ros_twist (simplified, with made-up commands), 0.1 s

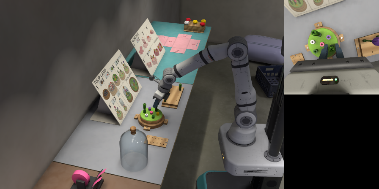R 545 -91 94, 30 -14 -94, -43 -90 0, 24. Camera 546 1463 1209, 4 -83 -56, -100 -4 -1

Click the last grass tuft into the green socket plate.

twist: {linear: {x: 0.001, y: 0.000, z: 0.057}, angular: {x: 0.00, y: 0.00, z: 0.00}}
gripper: {position: 0.029}
